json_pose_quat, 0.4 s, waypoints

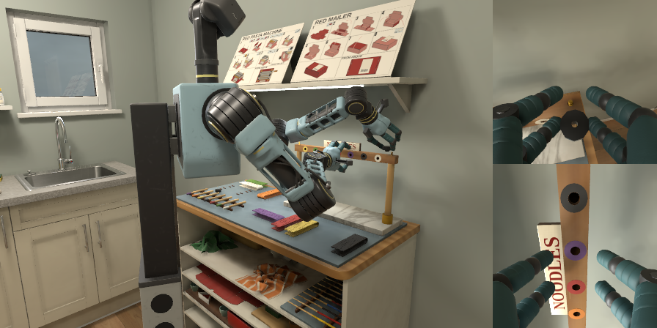R 584 169 1147, 85 53 0, 0 1 -100, 42, tips 19 -29 131, 19 30 131, -19 30 131, -19 -30 131. L 667 22 1209, 74 19 -64, 24 -97 0, 22, tips 19 19 131, 19 -19 131, -19 -21 132, -19 20 132. Base. Camera -85 -911 1368, 25 95 -20, 96 -26 -2
{"right": {"position": [0.584, 0.169, 1.147], "rotation": [0.622, -0.616, 0.346, -0.338], "gripper": 0.042, "thumb": [0.019, -0.029, 0.131], "index": [0.019, 0.030, 0.131], "middle": [-0.019, 0.030, 0.131], "ring": [-0.019, -0.030, 0.131]}, "left": {"position": [0.667, 0.022, 1.209], "rotation": [0.053, -0.900, -0.110, -0.419], "gripper": 0.022, "thumb": [0.019, 0.019, 0.131], "index": [0.019, -0.019, 0.131], "middle": [-0.019, -0.021, 0.132], "ring": [-0.019, 0.020, 0.132]}, "base": [0.000, 0.000, 0.000]}

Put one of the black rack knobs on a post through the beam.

{"right": {"position": [0.600, 0.184, 1.147], "rotation": [0.614, -0.612, 0.350, -0.355], "gripper": 0.025, "thumb": [0.019, -0.019, 0.131], "index": [0.019, 0.020, 0.131], "middle": [-0.019, 0.020, 0.131], "ring": [-0.019, -0.020, 0.131]}, "left": {"position": [0.667, 0.021, 1.208], "rotation": [0.054, -0.900, -0.109, -0.419], "thumb": [0.019, 0.018, 0.131], "index": [0.019, -0.020, 0.131], "middle": [-0.019, -0.006, 0.127], "ring": [-0.019, 0.006, 0.127]}}
